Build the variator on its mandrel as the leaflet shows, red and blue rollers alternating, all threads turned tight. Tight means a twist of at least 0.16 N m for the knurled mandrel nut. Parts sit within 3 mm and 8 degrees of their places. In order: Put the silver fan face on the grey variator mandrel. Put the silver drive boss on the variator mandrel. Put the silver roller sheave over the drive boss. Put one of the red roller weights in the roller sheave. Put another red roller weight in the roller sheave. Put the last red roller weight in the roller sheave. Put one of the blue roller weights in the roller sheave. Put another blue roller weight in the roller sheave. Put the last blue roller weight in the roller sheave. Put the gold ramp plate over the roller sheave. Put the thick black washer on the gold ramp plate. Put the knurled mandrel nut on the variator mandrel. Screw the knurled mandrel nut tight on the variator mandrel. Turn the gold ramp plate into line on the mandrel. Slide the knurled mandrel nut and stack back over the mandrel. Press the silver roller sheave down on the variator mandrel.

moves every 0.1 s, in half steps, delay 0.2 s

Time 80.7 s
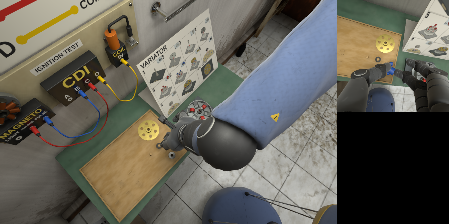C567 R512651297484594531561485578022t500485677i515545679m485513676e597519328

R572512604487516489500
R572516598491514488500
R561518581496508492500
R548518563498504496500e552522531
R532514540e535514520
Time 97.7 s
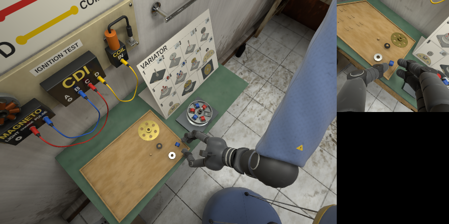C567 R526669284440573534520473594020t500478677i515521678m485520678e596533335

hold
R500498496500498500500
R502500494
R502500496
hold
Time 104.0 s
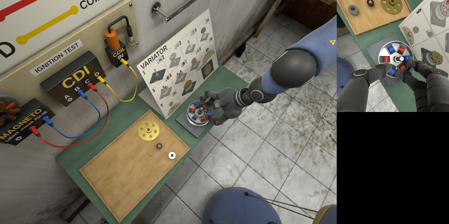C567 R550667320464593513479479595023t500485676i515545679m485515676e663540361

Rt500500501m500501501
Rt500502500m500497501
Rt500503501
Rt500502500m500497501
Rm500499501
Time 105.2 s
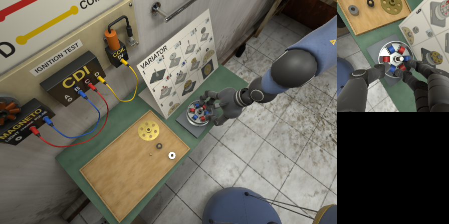C567 R550666320465593513479479595027t500482676i515547679m485516678e663540361

R502430496e525468489
R500444496e520472491
R498464496e514486495
R500484498e510498499
hold
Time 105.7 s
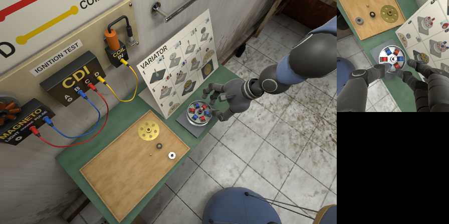C567 R551652320464593513479479595027t500482676i515547679m485516678e668533359

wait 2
Rt500497502i500502500m500504501
Rt500479506i500513502m500521505
Rt500455507i500528503m500538506
Rt500441502i500532501m500554502
Rt500451496i500530498m500546498
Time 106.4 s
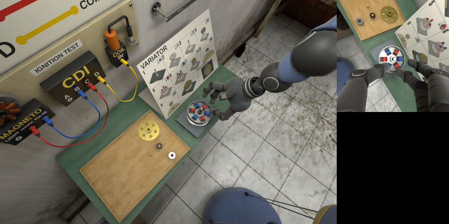C567 R551651320464593513479479595037t500476679i515550679m485522680e668532358

Rt500470493i500519496m500532494
Rt500484494m500522494
Rt500490496
Rt500494498
R500486498500500502500t500507499i500492500m500492499
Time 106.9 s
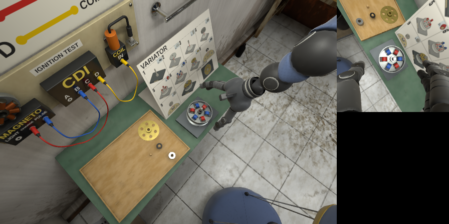C567 R551651320464593513479479595151t500412678i515589678m485582680e668532358

R500468496498502502500t500513500i500487500m500488500
R477462491495508510500t500512500i500488500m500489500
R439474483487518523500t500510500i500489500m500489500
R407494477482524529500t500508500i500488500m500489500e473532512
R386510472481526525500t500507500i500488500m500489500e436530510
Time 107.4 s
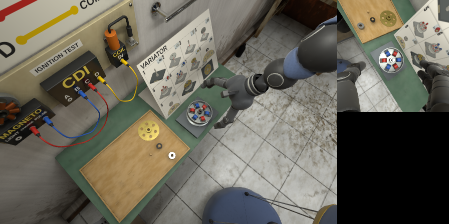C567 R549646320461591512482480596137t500419677i515578678m485578678e670531358

R378520469483520515500t500506500i500489500m500489500e402524502
R378532467486512503500t500507500i500488500m500489500e381518493
R384540471489506489500t500507500i500488500m500489500
R394548474493498476500t500508500i500488500m500489500
R405552477496492468500t500509500i500488499m500489500
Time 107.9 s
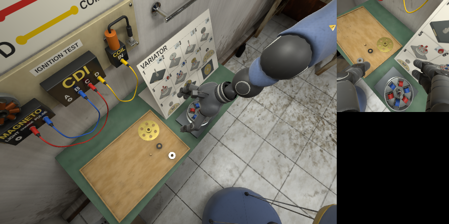C567 R519650313450586507503494600109t500430677i515561678m485562678e648535358

R413556479500488460500t500509499i500488493m500488495e339542453
R421556481499486456500t500509500i500488488m500488490e339574451
R435552482500486460500t500509500i500487484m500487484e352566442
R449542485500488466500t500510499i500489488m500489486e374532431
R465526486501490476500t500511493i500490494m500489492e406504435
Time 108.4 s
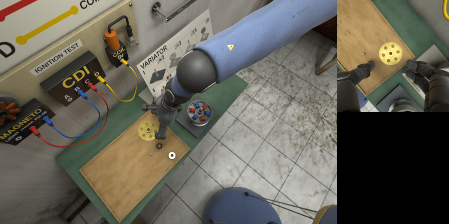C567 R495665308480598500495499600077t500443676i515541672m485543674e606544346

R479512491503494488500t500512488i500492498m500491497e441496453
R492502494504498496500t500512483m500496499e471498476
R498500498t500512488m500496500
R500498500500500500500t500509494m500498500
Rt500507499
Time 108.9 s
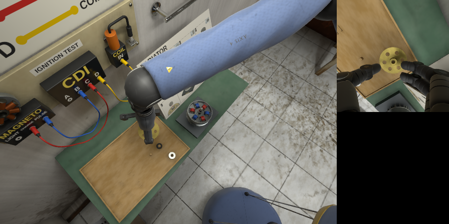C567 R487672306500600500487500599044t500461665i515527660m485528660e585546333

Rt500501502
Rt500495502i500498499m500498499
Rt500503500i500500499m500499500
Rt500504498i500501500
Rm500501500
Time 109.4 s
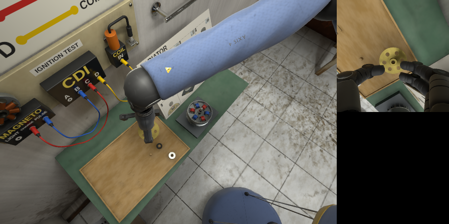C567 R486672306500600500487500599034t500469660i515525660m485526660e585546333

Rt500502499i500500501
hold
R500496498
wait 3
R500516498
R500536498
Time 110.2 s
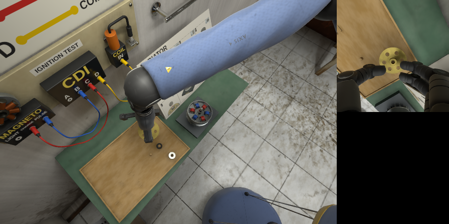C567 R486672306500600500487500599031t500473659i515525660m485526660e585546333

R500548500
R500546500
R502536498
R502522496
R500512496
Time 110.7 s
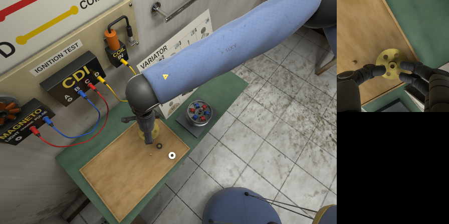C567 R486681306500600499487501599031t500473659i515525660m485526660e583552333

R500506498
R500502498
R500502498
hold
hold
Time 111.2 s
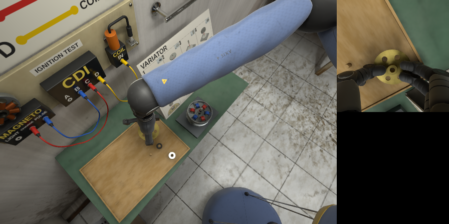C567 R486686306500600500487500599031t500473659i515525660m485526660e582554334

Rt500504500i500496500m500496500
Rt500505500i500495500
Ri500495500m500495500
Rt500498500i500495500m500496500
Ri500495500m500496500
Ri500495500m500496500
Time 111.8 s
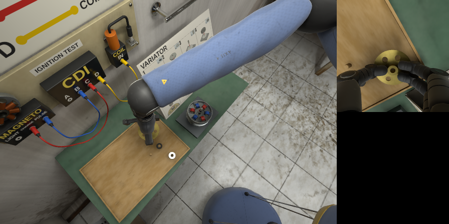C567 R486686306500600500487500599023t500476659i515521660m485522660e582555333

Rt500499500i500495500m500496500
R502498496i500495500m500496500
Ri500500501m500496500
Ri500501500m500496500
Ri500502500m500496500
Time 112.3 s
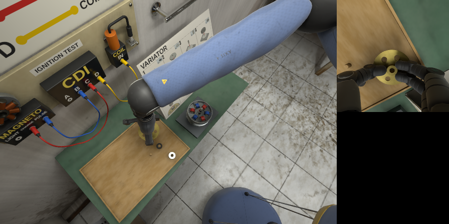C567 R486686306500600500487500599019t500474658i515514660m485516659e582555334

Rt500505499i500497499m500499499
Rt500509497i500495498m500498498
Rt500511496i500492497m500495497
Rt500507497i500495498m500496498
Rm500495498
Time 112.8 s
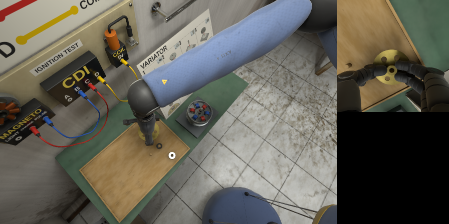C567 R486686306500600500487500599016t500476658i515514660m485515660e582555334

Rt500507497i500494497m500494497
Rt500508497i500493497
Rm500493497
R500496498
R500478498t500508496
R504452498500502500500
R524422503500512500500
R550404507500522500500
R579406512500526500500
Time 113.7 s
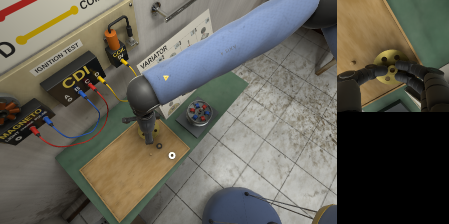C567 R487679306500600500489500599015t500477658i515514661m485515660e583552334

R603418516500526500500
R615432517500526498500e603462548
R621444519500528498500e607470546
R625462519500528498500t500507497i500492495m500492495e611486548
R629482521498528498500e615500548
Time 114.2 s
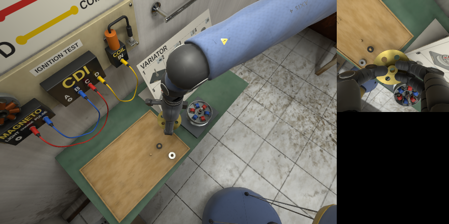C567 R512658311499600500512500599015t500477658i515514661m485515660e606539345

R631496521498524496500
R625506519498520496500
R607512516500514498500
R589514511500508498500
R558508507
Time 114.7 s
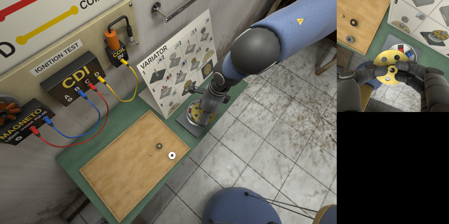C567 R545656316499600500534501594015t500477658i515514660m485515660e638538357

R534504504e530504506
R516502501
hold
Rt500506498
hold
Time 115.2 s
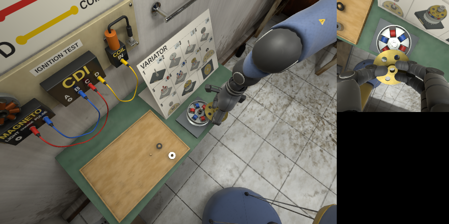C567 R557659318499600500536501593015t500477658i515514660m485515660e651540360

hold
hold
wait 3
R482498503502500500500
R463498510504500500500
R445502517506498500500
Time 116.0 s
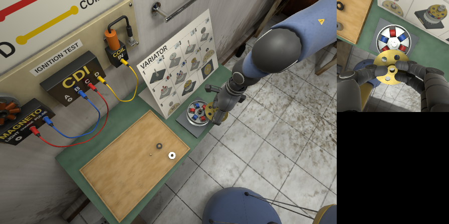C567 R557659318500600500536500593015t500477658i515514660m485515660e651540360

R439504520508498500500
R455506513506498500500
R474508505
R492506502
R498500500
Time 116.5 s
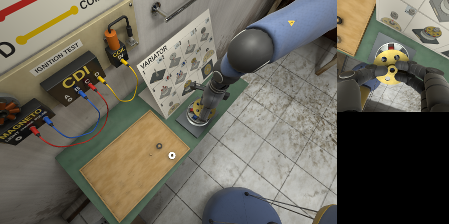C567 R544660323501600504535496594015t500477658i515514660m485515660e639540358

hold
hold
hold
hold
hold
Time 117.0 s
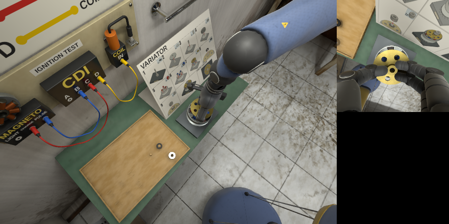C567 R543662323500600504534496594015t500477658i515514660m485515660e637541358

hold
R500498496
R500504496
R500508498
R502508498e498504500
R502508498
R500506496
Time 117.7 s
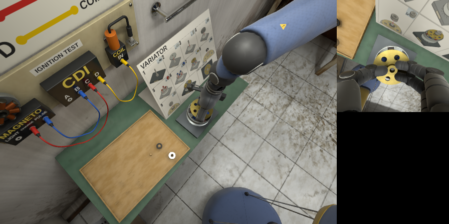C567 R543663323500600504534496594015t500477658i515514660m485515660e637542358

R500508496
R500508498
R500508498t500506499i500491495m500492495
R500496498
hold
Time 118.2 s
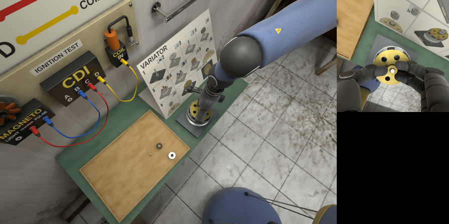C567 R543666323500600504534496594015t500477658i515514660m485515660e636543358

hold
hold
hold
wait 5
R500502496
R500506496
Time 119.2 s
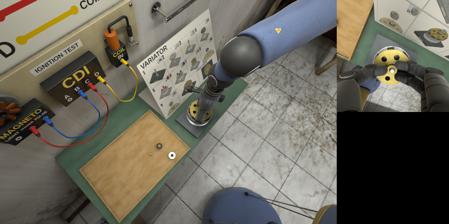C567 R543666323500600504534496594016t500476659i515514660m485515660e636543358

R500508498
R500508498
R502508496
R502506496
R500508496
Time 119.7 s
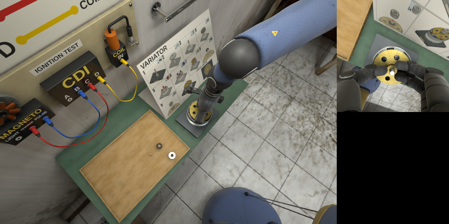C567 R543668324500600504534496594016t500476659i515514660m485515660e636544358

R500506496
R500496498
hold
hold
hold
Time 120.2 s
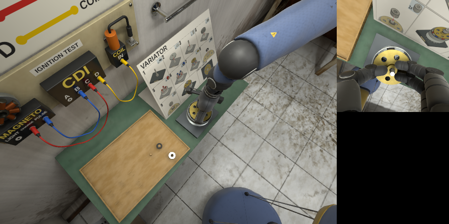C567 R543669323500600504534496594016t500476659i515514660m485515660e636545359

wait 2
Rt500505498i500494496m500495497
Rt500501499i500498499m500498499
Rt500499500i500501500m500501500
Rt500498500i500502500m500503500
Rt500496500i500504500m500504500
Rt500495501i500506500m500506500
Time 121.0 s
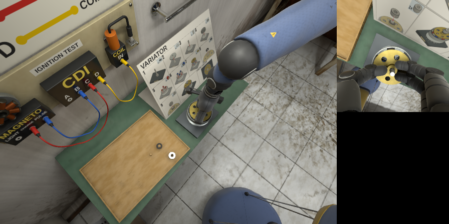C567 R543669323500600504534496594017t500475659i515514660m485515660e636545358

Rt500495500i500509500m500507500
Rt500497500
hold
hold
Rm500501500
